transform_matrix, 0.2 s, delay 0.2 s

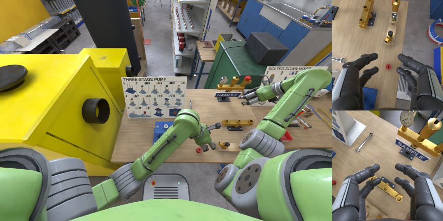R 533 -459 231, 41 29 -86, 58 -81 0, 33, tips 18 -25 147, 18 25 147, -18 24 147, -18 -24 146. L 304 -210 181, 8 -55 -83, -99 -15 0, 44, tips 18 30 146, 18 -30 147, -18 -30 147, -18 30 147. Base. Head 0 55. Camera 105 -3 719, 57 0 -82, 0 -100 0
right matrix: 0.703 0.582 0.409 0.533 0.503 -0.813 0.292 -0.459 0.503 0.001 -0.864 0.231; gripper: 0.033; thumb: 0.018 -0.025 0.147; index: 0.018 0.025 0.147; middle: -0.018 0.024 0.147; ring: -0.018 -0.024 0.146
left matrix: 0.127 -0.989 0.081 0.304 -0.822 -0.151 -0.550 -0.210 0.556 0.003 -0.831 0.181; gripper: 0.044; thumb: 0.018 0.030 0.146; index: 0.018 -0.030 0.147; middle: -0.018 -0.030 0.147; ring: -0.018 0.030 0.147
base: 0.000 0.000 0.000
head: 0.000 0.959

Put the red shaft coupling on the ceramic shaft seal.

right matrix: 0.703 0.582 0.409 0.533 0.503 -0.814 0.292 -0.457 0.503 0.001 -0.865 0.231; gripper: 0.034; middle: -0.018 0.023 0.146
left matrix: 0.105 -0.992 0.066 0.298 -0.813 -0.124 -0.569 -0.219 0.572 0.006 -0.820 0.095
